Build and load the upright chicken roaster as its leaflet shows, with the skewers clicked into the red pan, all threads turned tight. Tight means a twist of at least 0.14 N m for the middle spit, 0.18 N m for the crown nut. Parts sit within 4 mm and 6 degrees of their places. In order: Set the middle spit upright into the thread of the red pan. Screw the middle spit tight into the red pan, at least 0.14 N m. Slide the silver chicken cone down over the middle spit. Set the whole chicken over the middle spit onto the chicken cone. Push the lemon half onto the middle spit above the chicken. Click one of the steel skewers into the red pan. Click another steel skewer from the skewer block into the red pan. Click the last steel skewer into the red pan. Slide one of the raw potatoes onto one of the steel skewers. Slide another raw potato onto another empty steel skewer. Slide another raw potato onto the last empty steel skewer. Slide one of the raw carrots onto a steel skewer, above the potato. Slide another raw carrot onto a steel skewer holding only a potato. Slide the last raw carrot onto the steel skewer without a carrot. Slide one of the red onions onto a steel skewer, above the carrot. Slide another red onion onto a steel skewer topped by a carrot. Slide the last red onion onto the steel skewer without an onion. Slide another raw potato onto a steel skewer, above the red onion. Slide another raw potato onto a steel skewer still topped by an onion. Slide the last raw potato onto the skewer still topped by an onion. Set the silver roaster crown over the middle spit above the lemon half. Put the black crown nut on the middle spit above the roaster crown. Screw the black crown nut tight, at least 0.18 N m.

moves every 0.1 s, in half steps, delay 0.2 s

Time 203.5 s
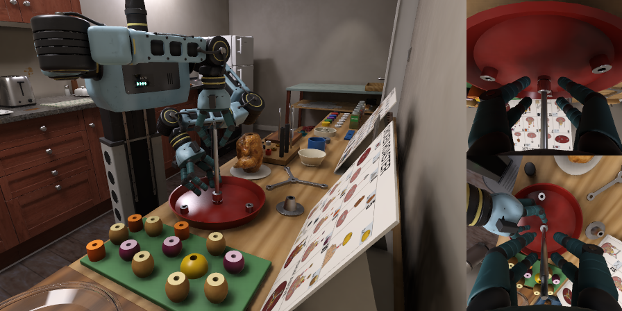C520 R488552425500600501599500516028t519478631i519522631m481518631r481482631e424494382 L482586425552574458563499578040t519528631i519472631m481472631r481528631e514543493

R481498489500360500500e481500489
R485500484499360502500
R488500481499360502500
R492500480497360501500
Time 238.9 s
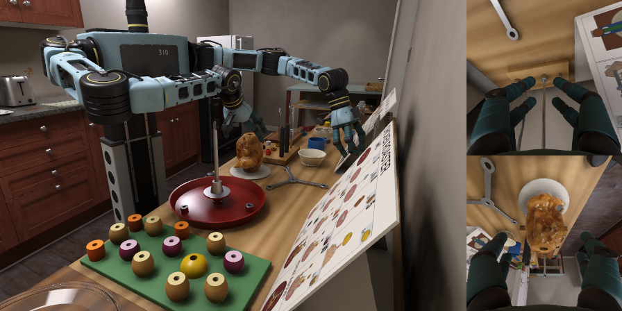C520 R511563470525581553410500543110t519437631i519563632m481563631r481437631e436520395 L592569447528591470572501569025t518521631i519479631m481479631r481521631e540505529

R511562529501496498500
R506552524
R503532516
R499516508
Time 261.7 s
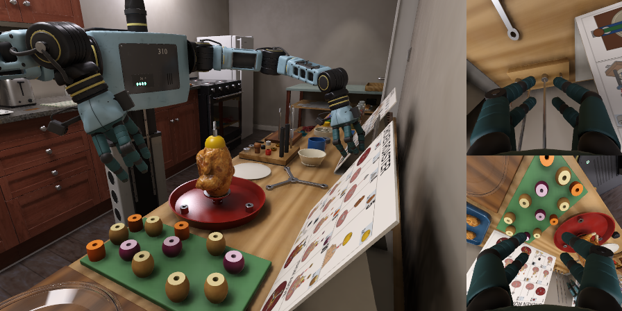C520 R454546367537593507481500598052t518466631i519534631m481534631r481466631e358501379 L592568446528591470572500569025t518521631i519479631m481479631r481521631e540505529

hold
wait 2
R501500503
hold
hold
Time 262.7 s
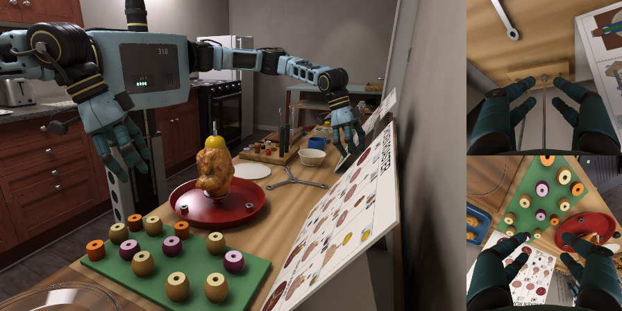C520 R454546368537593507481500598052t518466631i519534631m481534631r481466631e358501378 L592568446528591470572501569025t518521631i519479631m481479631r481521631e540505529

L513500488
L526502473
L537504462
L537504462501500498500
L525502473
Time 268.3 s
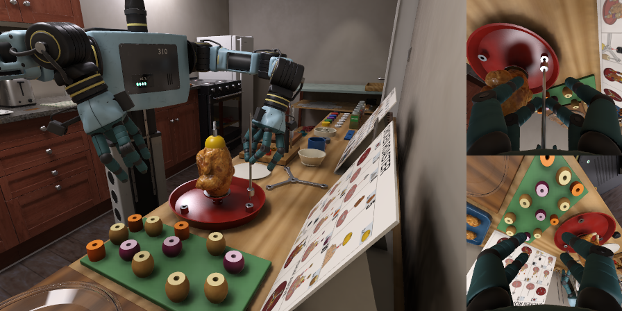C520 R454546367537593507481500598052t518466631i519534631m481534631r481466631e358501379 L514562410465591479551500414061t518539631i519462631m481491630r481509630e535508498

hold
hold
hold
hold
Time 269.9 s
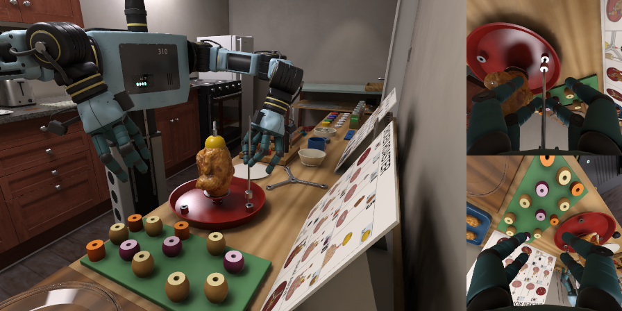C520 R454546367537593507481500598052t518466631i519534631m481534631r481466631e358502379 L514563410465591479551500414061t518539631i519462631m481491630r481509630e535509499

hold
hold
hold
hold
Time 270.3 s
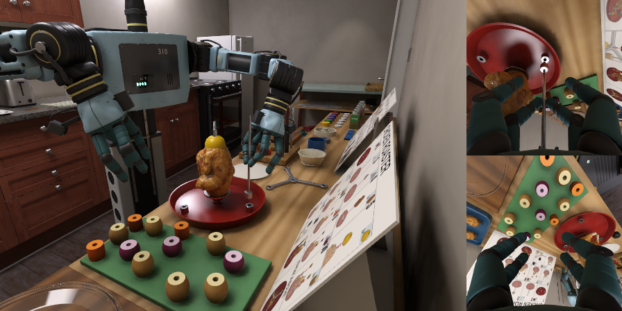C520 R454546367537593507481500598052t518466631i519534631m481534631r481466631e358502379 L514563410465591479551500414061t518539631i519462631m481491630r481509630e535509499

hold
hold
hold
hold
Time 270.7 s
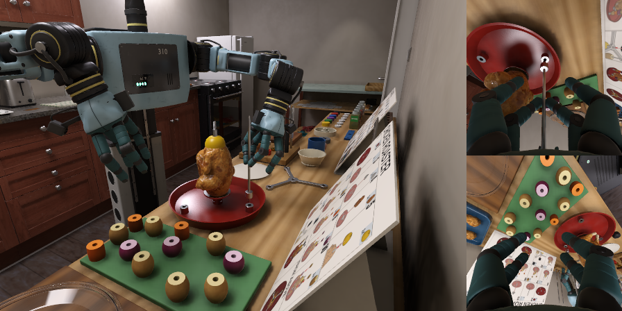C520 R454546367537593507481500598052t518466631i519534631m481534631r481466631e358501379 L514563410465591479551500414061t518539631i519462631m481491630r481509630e535509499

hold
hold
hold
hold
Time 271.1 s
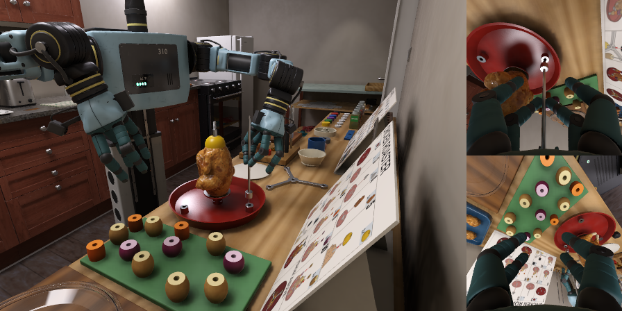C520 R454546367537593507481500598052t518466631i519534631m481534631r481466631e358502379 L514563410465591479551500414061t518539631i519462631m481491630r481509630e535509499

hold
L501500503
hold
L501502503
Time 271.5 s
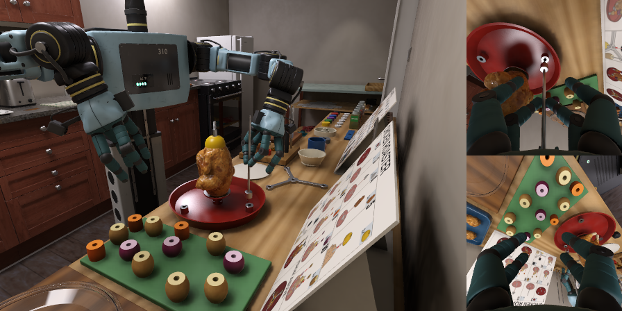C520 R454546367537593507481500598052t518466631i519534631m481534631r481466631e358502379 L514563410465591479551500414061t518539631i519462631m481491630r481509630e535509499

L502502501
L502502501
hold
L499502502
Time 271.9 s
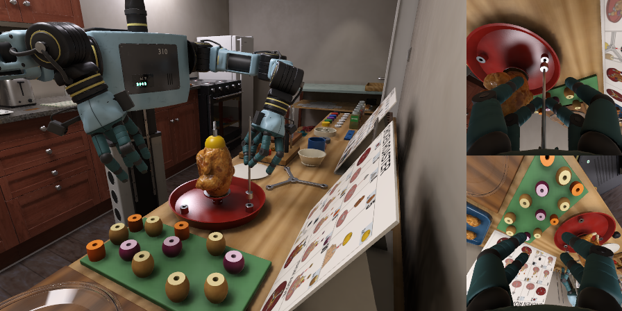C520 R454546367537593507481500598052t518466631i519534631m481534631r481466631e358502379 L514564410465591479551500414061t518539631i519462631m481491630r481509630e535509498

hold
L499504502
L501506504
L501508504
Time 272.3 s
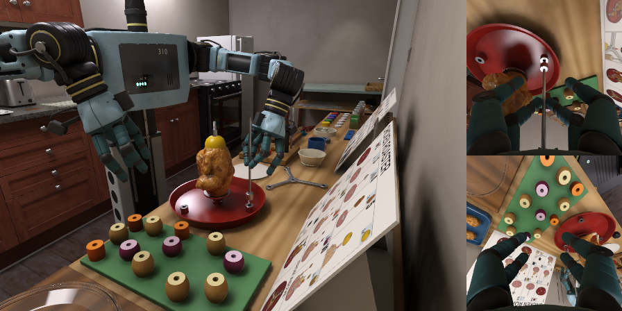C520 R454546367537593507481500598052t518466631i519534631m481534631r481466631e358501379 L514564410465591479551500414061t518539631i519462631m481491630r481509630e534509498

L501510504
L499512502
L499514502
L499516502
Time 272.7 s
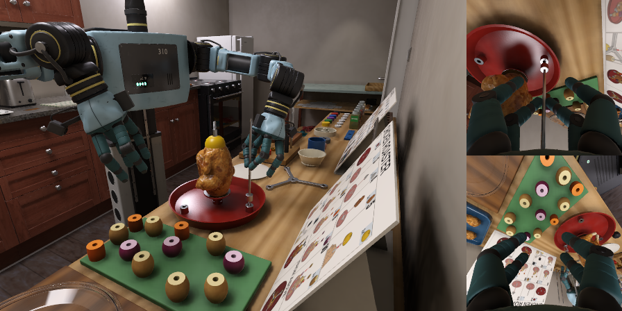C520 R454546368537593507481500598052t518466631i519534631m481534631r481466631e358501379 L514565410465591479551500414061t518539631i519462631m481491630r481509630e534510498

hold
hold
Lr500497499
hold
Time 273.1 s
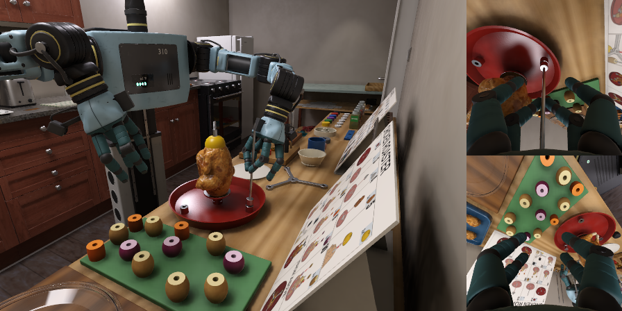C520 R454546367537593507481500598052t518466631i519534631m481534631r481466631e358502379 L514568410465591479551500414061t518539631i519462631m481494629r481506629e534511498

hold
Lm500496501r500504501
Lm500493502r500507502
Lm500493502r500507502
Lr500505502
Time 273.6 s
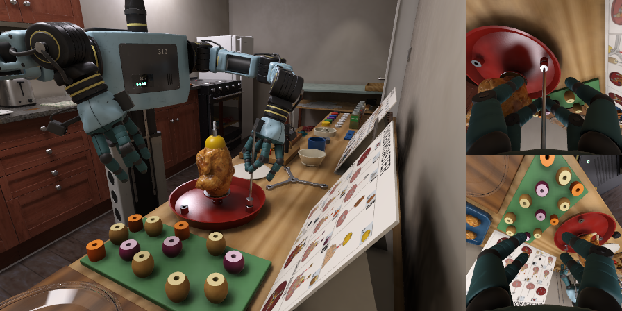C520 R454546367537593507481500598052t518466631i519534631m481534631r481466631e358502379 L514568410465591479551500414061t518539631i519462631m481492629r481507629e534511498

Lm500501500r500500501
Lr500498500
Lm500503500
hold
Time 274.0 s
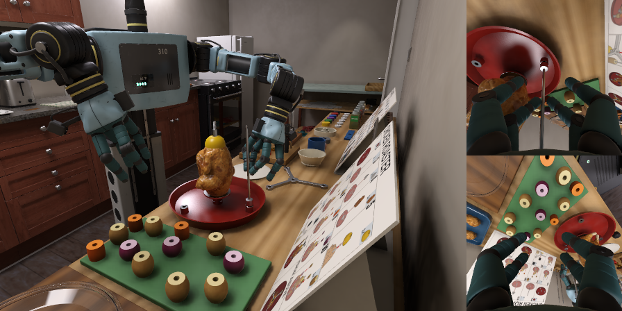C520 R454546367537593507481500598052t518466631i519534631m481534631r481466631e358502379 L514568410465591479551500414061t518539631i519462631m481488631r481512631e534511498

Lr500499500
hold
hold
L499526502r500499500
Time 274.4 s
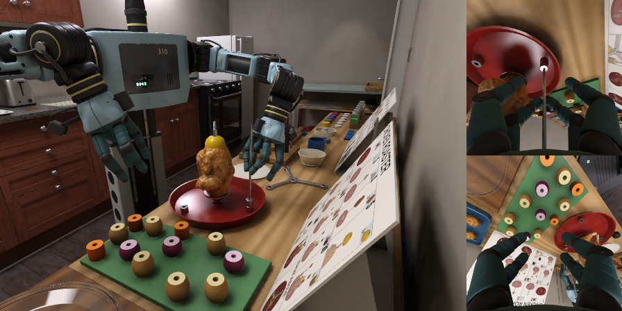C520 R454546367537593507481500598052t518466631i519534631m481534631r481466631e358502379 L514568410465591479551500414061t518539631i519462631m481490631r481510631e534511498

L501552503r500498499
L501576503r500497499e489528488
L501580504501500498500r500499500
L501572504
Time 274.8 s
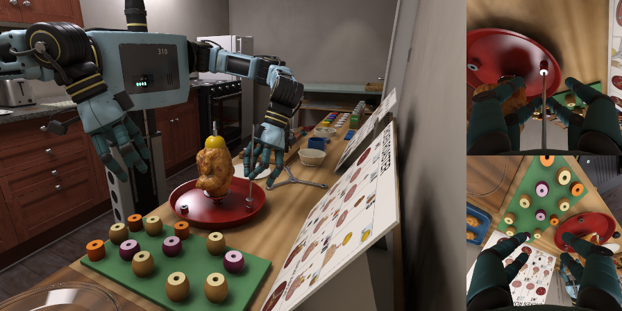C520 R454546367537593507481500598052t518466631i519534631m481534631r481466631e358501379 L514575410464591479551500414061t518539631i519462631m481490631r481509631e533514497

L499562504m500501500
L501544504m500502500
L499532502
L499516502m500503500
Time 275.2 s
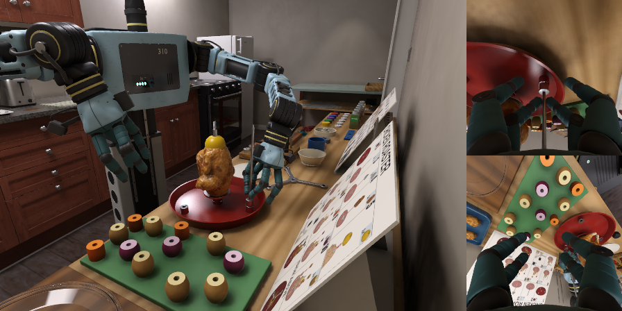C520 R454546367537593507481500598052t518466631i519534631m481534631r481466631e358501379 L514586410465591480551500414061t518539631i519462631m481490631r481510631e531519496

hold
Lm500502500
hold
hold
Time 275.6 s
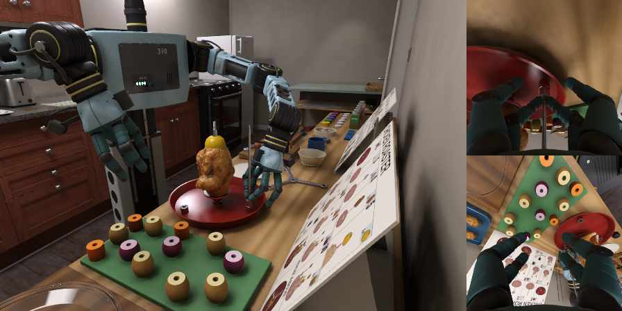C520 R454546368537593507481500598052t518466631i519534631m481534631r481466631e359501378 L514587410465591479551500414061t518539631i519462631m481491631r481510631e531519496

hold
L499514502
L499518502
L499520502
L499522502
hold
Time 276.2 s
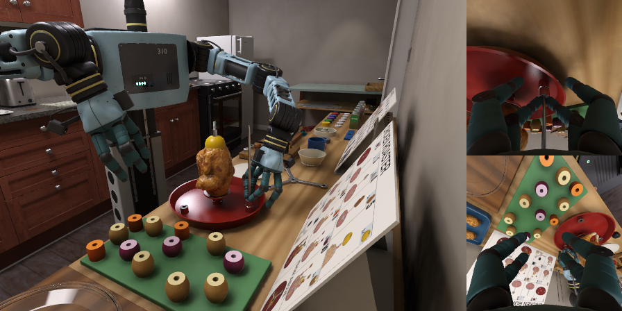C520 R454545368537593507481500598052t518466631i519534631m481534631r481466631e359501378 L514587410465591478551499414061t518539631i519462631m481490631r481510631e531520496

hold
L499520502m500501500
hold
L499516502
L499510502
L501498503
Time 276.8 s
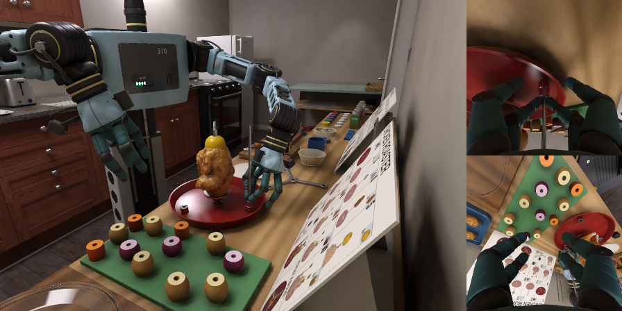C520 R454546368537593507481500598052t518466631i519534631m481534631r481466631e359501378 L514588410464591478551499414061t518539631i519462631m481490630r481509630e531520496

L501488504
L501480504
L499476504
hold
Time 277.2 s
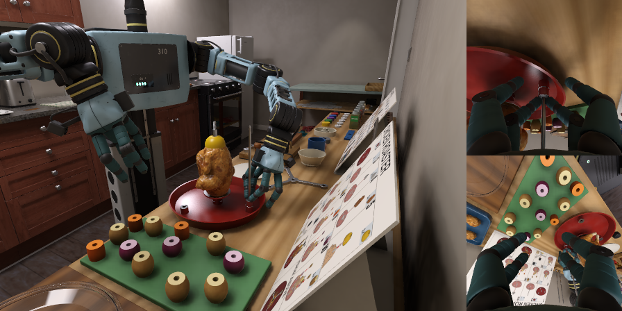C520 R454546367537593507481500598052t518466631i519534631m481534631r481466631e359502378 L515587410465591479551500414061t518539631i519462631m481489631r481510631e531519496

hold
L499496502
hold
Lm500501500r500499500
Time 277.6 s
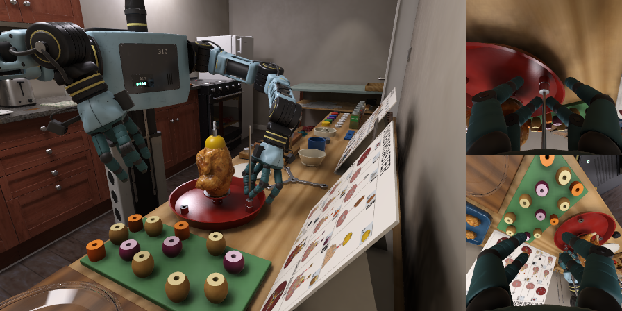C520 R454546367537593507481500598052t518466631i519534631m481534631r481466631e358501379 L514584410465592479551500414061t518539631i519462631m481490631r481510631e532518497

hold
L517494512500498500500t500488500i500512500m500500499
L547484529500496500500m500500499
L581476548500480500500t500488500i500512500e524482551
L606472559499456502500t500499500i500501500m500493500r500506499e531476575
L621470564499430502500t500497499i500505499m500496499r500505498
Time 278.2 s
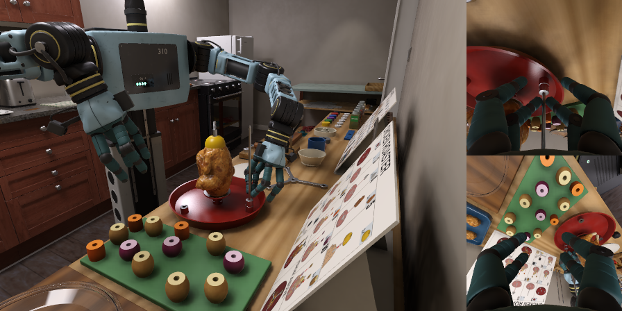C520 R454546367537593507481500598052t518466631i519534631m481534631r481466631e358501379 L519583412466592479553500415041t518528631i519471631m481490631r481510632e534517501

L631468568500408500500t500495500i500506500m500491500r500511499
L635466567500396500500r500508500
L638468566500388500500m500494501
L638470566500386500500e507470570
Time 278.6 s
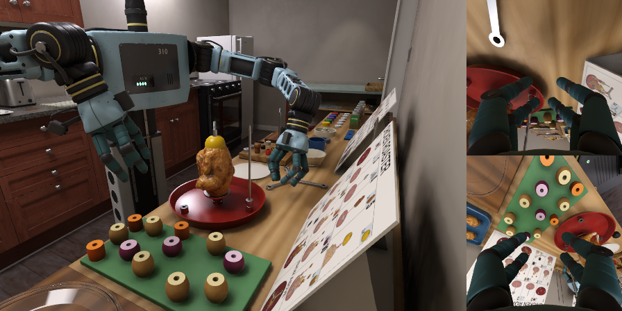C520 R454546368537593507481500598052t518466631i519534631m481534631r481466631e358501379 L540578423477591466583500444030t518523631i519477631m481483630r481517630e539512517

L639470564500386500500
L635468561500388500500
L630470557500392500500
L615474541501408498500
